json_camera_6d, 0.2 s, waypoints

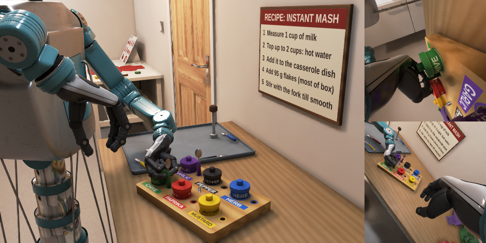R -146 43 630, 4 95 30, 85 -19 49, 28, tips 15 26 125, 24 68 125, 6 69 125. L -35 159 1014, 56 61 -56, 80 -21 57, 1, tips 19 -35 106, 19 -56 108, 6 -45 63. Base. Camera 530, -5 -95 -31
{"right": {"position": [-0.146, 0.043, 0.630], "rotation": [-0.530, -0.235, 0.815, 0.847, -0.194, 0.495], "gripper": 0.028, "thumb": [0.015, 0.026, 0.125], "index": [0.024, 0.068, 0.125], "middle": [0.006, 0.069, 0.125]}, "left": {"position": [-0.035, 0.159, 1.014], "rotation": [-0.231, 0.762, 0.605, 0.796, -0.210, 0.568], "gripper": 0.001, "thumb": [0.019, -0.035, 0.106], "index": [0.019, -0.056, 0.108], "middle": [0.006, -0.045, 0.063]}, "base": [0.000, 0.000, 0.000]}

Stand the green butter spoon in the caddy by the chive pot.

{"right": {"position": [-0.146, 0.043, 0.630], "rotation": [-0.535, -0.237, 0.811, 0.844, -0.197, 0.500], "gripper": 0.028, "thumb": [0.015, 0.025, 0.125], "index": [0.024, 0.068, 0.125], "middle": [0.006, 0.069, 0.125]}, "left": {"position": [-0.035, 0.160, 1.015], "rotation": [-0.224, 0.762, 0.607, 0.796, -0.216, 0.566], "gripper": 0.000, "thumb": [0.019, -0.039, 0.104], "index": [0.019, -0.052, 0.106], "middle": [0.006, -0.045, 0.063]}, "base": [0.000, 0.000, 0.000]}
